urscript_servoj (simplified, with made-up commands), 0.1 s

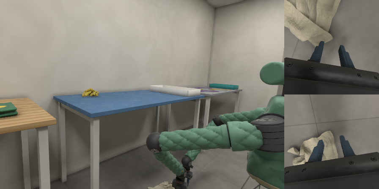R joints 71 28 -124 92 66 -49 -20, 641 -108 65, 0 1 -100, -99 -14 0, 43. L joints 75 21 -132 96 -116 46 -160, 591 59 66, 0 0 -100, -94 -33 1, 40. Torso joints 246. Base. Camera -13 1100 1040, 71 -69 -14, -69 -72 4
right: servoj([1.2392, 0.4802, -2.1685, 1.5975, 1.1511, -0.8583, -0.3460])
right: rq_move(155)
left: servoj([1.3033, 0.3663, -2.3049, 1.6686, -2.0287, 0.8080, -2.7863])
left: rq_move(162)
set_torso([0.246])
set_base([0.000, 0.000, 0.0000])

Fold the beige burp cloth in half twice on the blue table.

right: servoj([1.2334, 0.4740, -2.1693, 1.5889, 1.1459, -0.8597, -0.3429])
left: servoj([1.2974, 0.3616, -2.3082, 1.6618, -2.0381, 0.8048, -2.7914])
set_base([0.000, 0.000, 0.0001])
